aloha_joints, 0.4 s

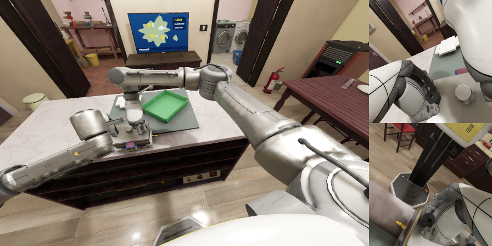R joints 85 24 -70 82 115 -96 -97, 579 36 120, 14 -1 -99, -98 13 -14, 26, tips 15 29 134, 26 71 135, 6 71 135, -11 47 60. L joints 49 49 -58 132 23 -104 94, 597 173 120, 15 -2 -99, -94 -31 -13, 25, tips 15 -30 134, 26 -72 135, 7 -71 135, -11 -47 60. Torso joints 730. Base. Head -19 46. Camera 134 -24 570, 66 -22 -72, -32 -95 0
[0.852, 0.850, -1.007, 2.303, 0.397, -1.809, 1.649, 0.24, 0.015, -0.030, 0.134, 0.026, -0.072, 0.135, 0.007, -0.071, 0.135, -0.011, -0.047, 0.060, 1.483, 0.417, -1.214, 1.431, 2.010, -1.671, -1.690, 0.25, 0.015, 0.029, 0.134, 0.026, 0.071, 0.135, 0.006, 0.071, 0.135, -0.011, 0.047, 0.060, 0.730, 0.000, 0.000, 0.000, -0.325, 0.798]

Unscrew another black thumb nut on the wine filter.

[0.853, 0.845, -1.008, 2.303, 0.397, -1.813, 1.651, 0.26, 0.015, -0.029, 0.134, 0.027, -0.073, 0.135, 0.007, -0.071, 0.135, -0.011, -0.046, 0.061, 1.484, 0.415, -1.215, 1.432, 2.008, -1.675, -1.682, 0.27, 0.015, 0.028, 0.134, 0.026, 0.072, 0.135, 0.006, 0.071, 0.136, -0.011, 0.046, 0.060, 0.730, 0.000, 0.000, 0.000, -0.324, 0.798]
